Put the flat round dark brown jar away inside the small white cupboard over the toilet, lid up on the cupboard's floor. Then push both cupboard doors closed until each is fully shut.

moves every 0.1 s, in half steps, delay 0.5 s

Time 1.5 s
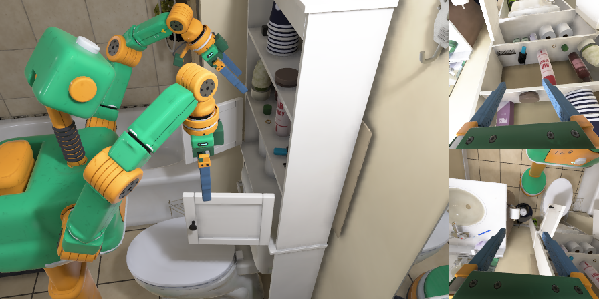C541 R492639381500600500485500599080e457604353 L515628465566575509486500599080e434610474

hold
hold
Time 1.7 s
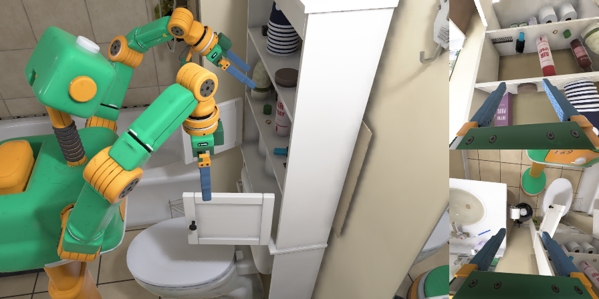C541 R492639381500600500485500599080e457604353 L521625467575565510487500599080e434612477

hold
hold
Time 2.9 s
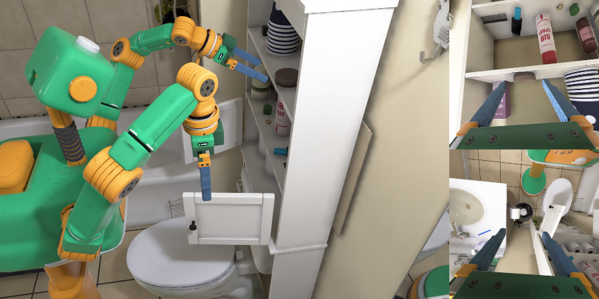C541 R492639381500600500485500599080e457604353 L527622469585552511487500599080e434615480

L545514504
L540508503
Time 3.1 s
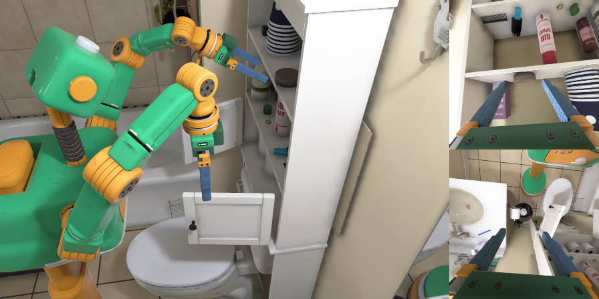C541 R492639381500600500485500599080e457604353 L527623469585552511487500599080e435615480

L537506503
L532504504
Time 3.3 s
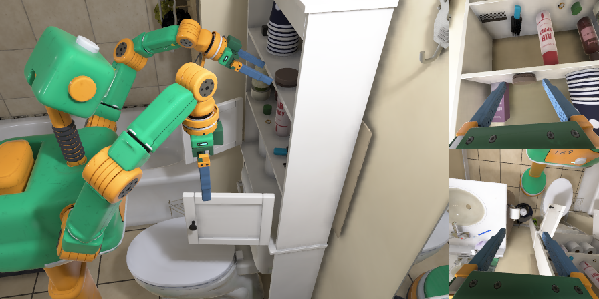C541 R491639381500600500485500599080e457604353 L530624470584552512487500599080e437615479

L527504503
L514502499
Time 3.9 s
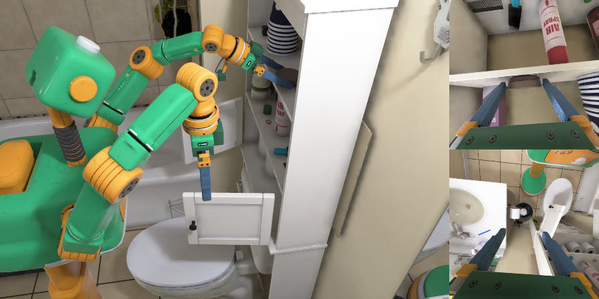C541 R492639381500600500485501599080e457604353 L545629472584553511487500599080e448618473

L499500498500500500460
L498500497500500500490
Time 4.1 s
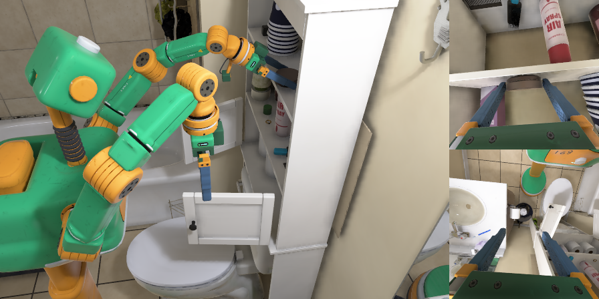C541 R492639381500600500485500599080e457604353 L548629472584553511487500599080e450619472

L496500498500500500490
L496500498500500500490
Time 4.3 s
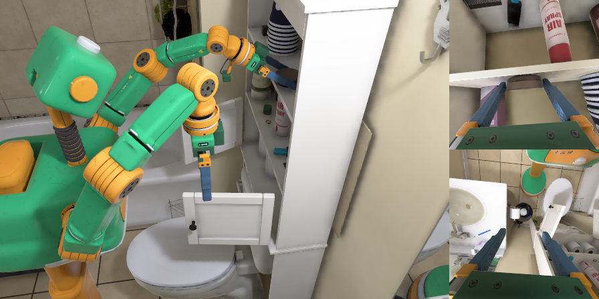C541 R492639381500600500485500599080e457604353 L548629472584552511487500599080e450619472

hold
hold
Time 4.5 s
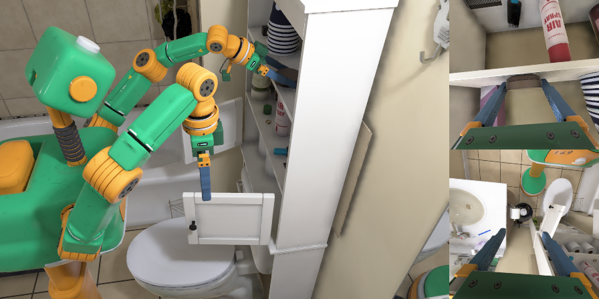C541 R491639381500600500485500599080e457604353 L547629472584552511487500599073e450619471

hold
hold
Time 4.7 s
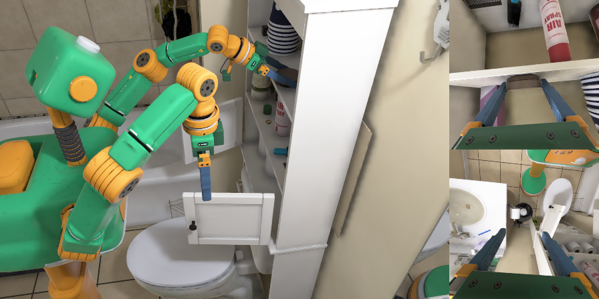C541 R492639381500600500485500599080e457604353 L548629472584552511487500599072e450619471

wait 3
L493500498
hold
L496500498
hold
L496498498
L492490496
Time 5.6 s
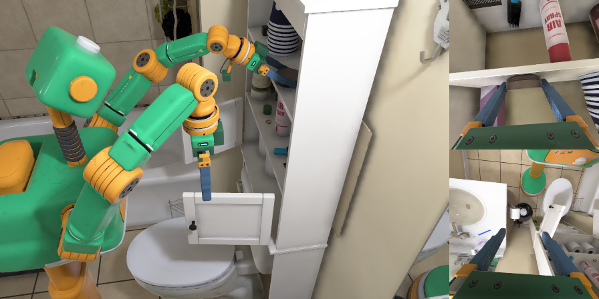C541 R492639381500600500485500599080e457604353 L548629472584552511487500599072e450619471

L484480495
L460474492
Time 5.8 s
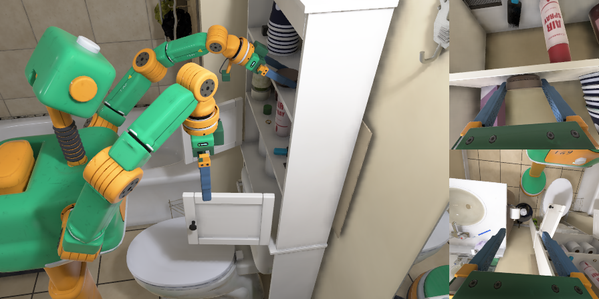C541 R492639381500600500485500599080e457604353 L547629472584552511487500599072e450619472

L433476490
L409486485
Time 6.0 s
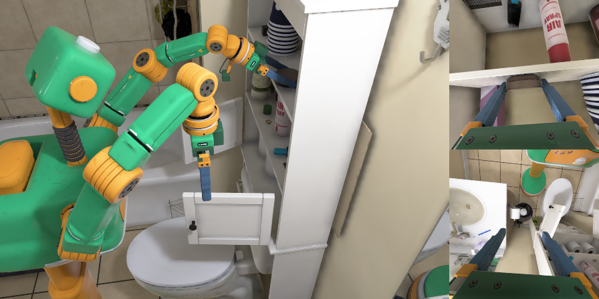C541 R492639381500600500485500599080e457604353 L547629472584553511487500599072e450619472

L401502483
L413532482498504501500
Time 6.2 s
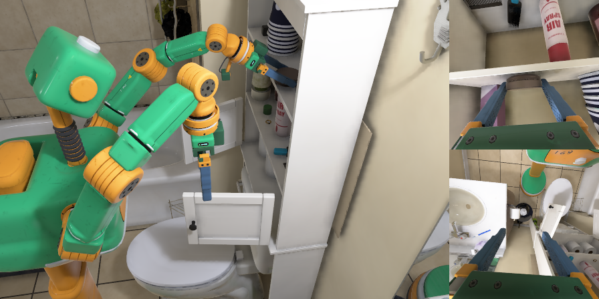C541 R492639381500600500485500599080e457604353 L547628472584553511487500599072e450619471

L434562481500508503500
R500502497 L467588482500512503500
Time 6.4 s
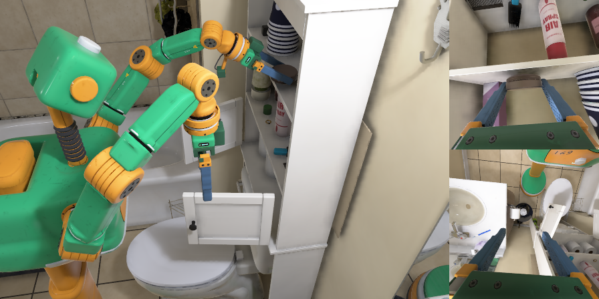C541 R492639381500600500485500599080e457604353 L542625471584552512486500599072e447617473

L494600485500514503500
L505606486500514503500
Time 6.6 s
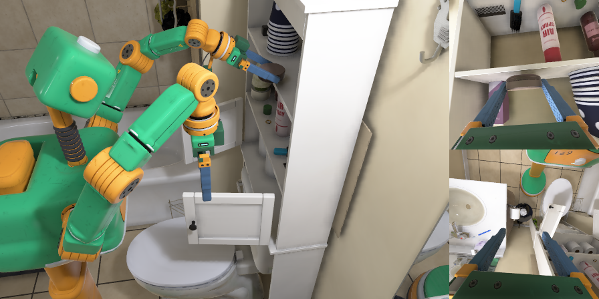C541 R492639381500600500485500599080e457604353 L533624470585551512486500599072e440616478

L502604486501512502500
L499602486501512502500
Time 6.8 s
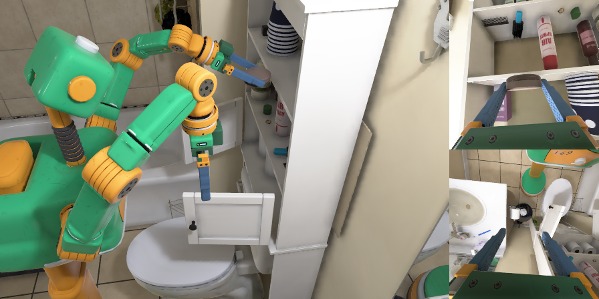C541 R491639381500600500485500599080e457604353 L526626468585551511487500599072e433617483

L499602486500510503500
L502602486498510501500
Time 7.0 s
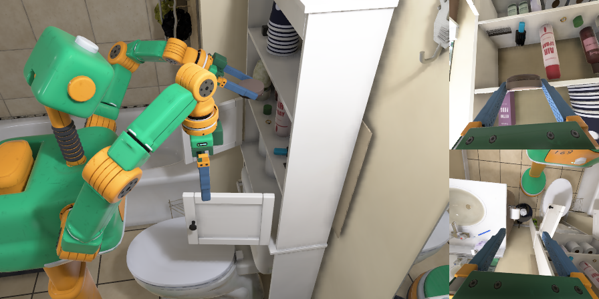C541 R491639381500600500485500599080e457604353 L522638467586551507492500600072e429621488

L503604488500508500500
L503604488500508500500e516548508
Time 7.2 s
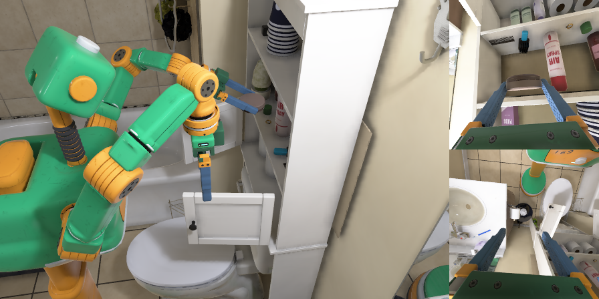C541 R492639381500600500485500599080e457604353 L523649466586552503497500600072e429626491

L503602490501508502500e519554506
L503594490501506502500
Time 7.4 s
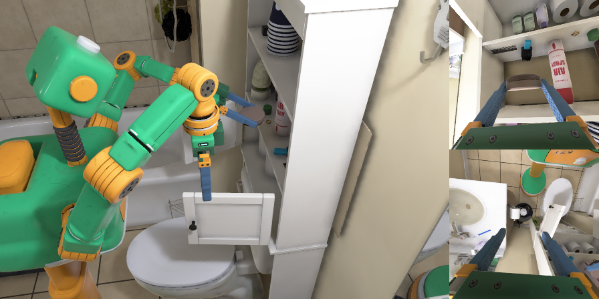C541 R492639381500600500485500599080e457604353 L523660465586552499501500600072e429631494

L501582492500506500500
L500560493
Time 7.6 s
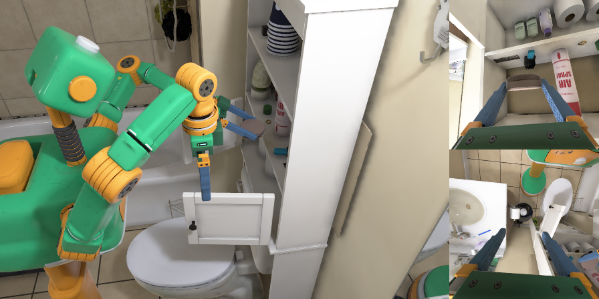C541 R491639381500600500485500599080e457604353 L524670463585552496504500600072e430635495

L499536496
L498516497
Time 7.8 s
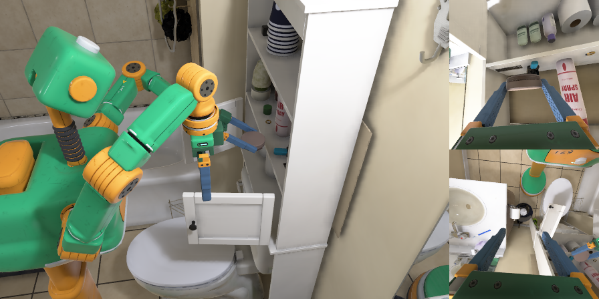C541 R492639381500600500485500599080e457604353 L524682462585552494507500600072e432640496

hold
hold
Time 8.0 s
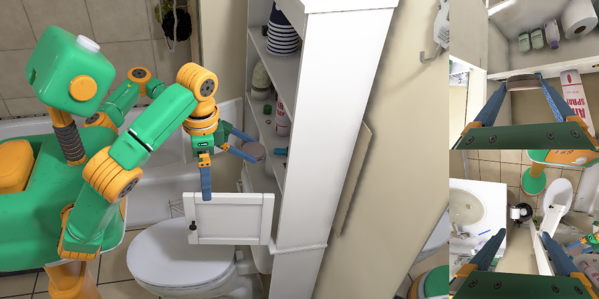C541 R492639381500600499485501599080e457604353 L525691462585552492509500600072e434646496

hold
hold
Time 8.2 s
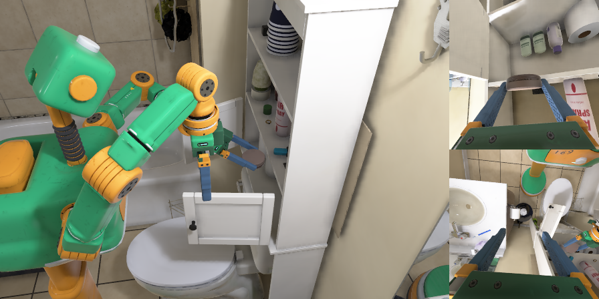C541 R492639381500600500485500599080e457604353 L525697461585552491511500599072e435649496

hold
L500498497
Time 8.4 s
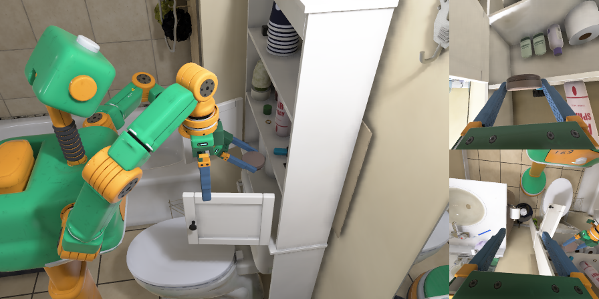C541 R492639381500600500485500599080e457604353 L525698461585552491510500599072e436650496

hold
hold
L499498498
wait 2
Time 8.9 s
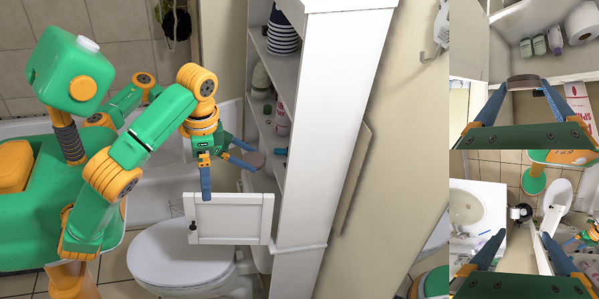C541 R492639381500600500485500599080e457604353 L525698461585552491510500599072e436650496

R498506497e502510503 L498504497e500510500
R498516497e502518503 L498514497e500520500
R498526497e502530503 L497526500e500528500
R498536497e502538503 L499534498e500536500
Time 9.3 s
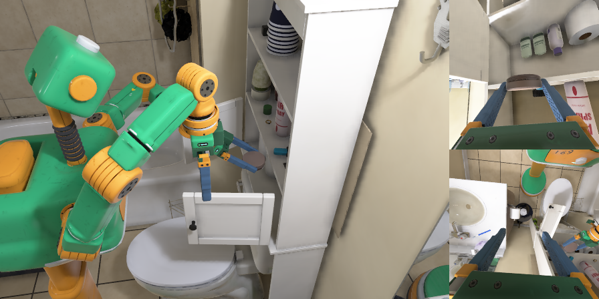C541 R492639381500600500485500599080e457604353 L525698461585552491510500599072e436650496

R498546497e502544499 L499544498e502544499
R496554498e502544493 L498552497e504548499
R496552498e502544493 L498552497e503548498
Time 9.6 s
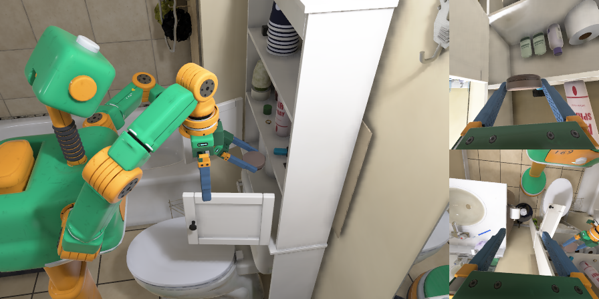C541 R492639381500600500485500599080e457604353 L525698461585552491510500599072e436651496

R498546497e502544499 L498546497e502544499
R498542497e501544502 L499540498e502542499
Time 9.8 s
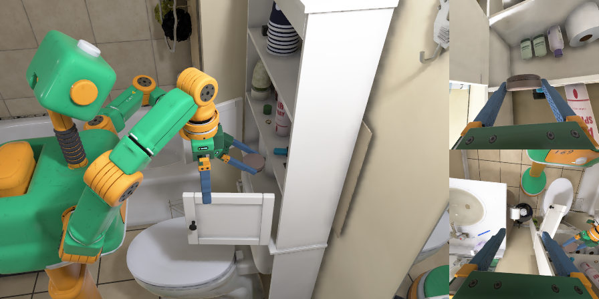C541 R492642381500600500485500599080e457607353 L525701461585552491510500599072e436653496

R498544497e501544502 L496540498e502542499
R498542497e502544503 L496540498e500542500
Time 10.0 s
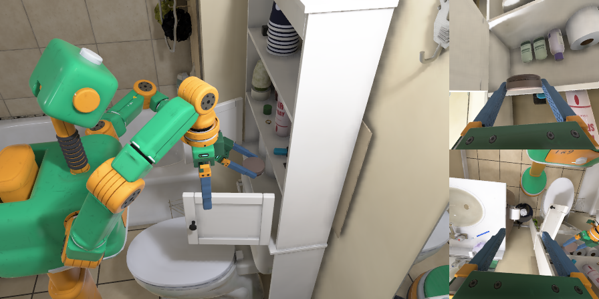C541 R492646381500600499485501599080e457611353 L526706461585552491510500599072e436658496

R498542497e502544503 L499540498e502542499
R497540500e502544503 L499540498e502542499
